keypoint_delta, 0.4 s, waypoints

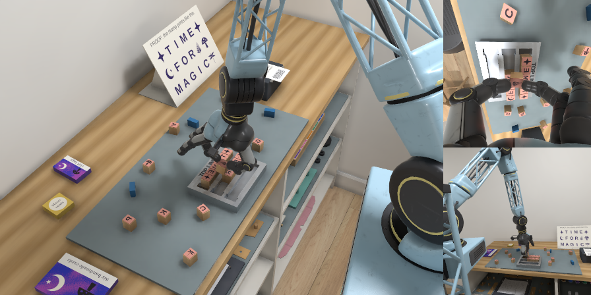R 5 906 933, -14 98 14, -85 -19 49, 18, tips 0 -23 158, 30 105 171, 0 18 160, -30 109 169. Base. Camera 996, 0 67 74, 100 0 0

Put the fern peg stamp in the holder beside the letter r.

R502517481486498506510503491t500502499i500501500m500496499r500500500 B500500500
